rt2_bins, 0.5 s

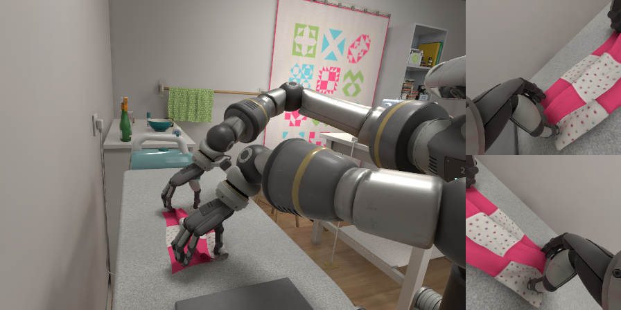R 733 -348 900, -1 0 -100, 100 -2 -1, 53, tips 12 6 105, 18 73 106, 3 71 106, -10 72 102, -23 74 92. L 736 -147 899, 0 0 -100, -100 1 0, 54, tips 13 -6 105, 17 -72 106, 3 -73 105, -10 -72 102, -23 -72 93. Camera 851 287 1212, -35 -90 -25, -94 35 7

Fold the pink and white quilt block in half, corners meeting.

0 129 128 133 128 128 128 179 128 141 128 128 117 128 128 115 128 128 115 128 128 116 128 130 128 136 128 128 128 176 128 115 128 128 139 128 128 140 128 128 141 128 128 138 128
